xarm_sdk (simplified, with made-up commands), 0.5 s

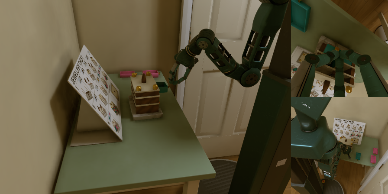R 224 322 914, 6 43 -90, -99 11 -1, 2, tips 0 -10 152, 8 4 153, -8 4 153. Base. Camera -593 710 1331, 83 -25 -49, -30 -95 -1
arm.set_servo_cartesian([223.6, 322.2, 914.4, -179.5, 25.8, -96.3])
arm.set_gripper_position(12)
arm.move_thumb(0.0, -10.4, 152.4)
arm.move_index(7.6, 4.4, 153.2)
arm.move_middle(-7.6, 4.4, 153.0)
base.move(0.0, 0.0, 0.0)

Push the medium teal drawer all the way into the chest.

arm.set_servo_cartesian([233.5, 331.9, 885.8, -179.4, 25.7, -96.3])
arm.set_gripper_position(0)
arm.move_thumb(0.0, -4.3, 150.9)
arm.move_index(0.2, 0.2, 150.4)
arm.move_middle(-0.2, 0.1, 150.4)
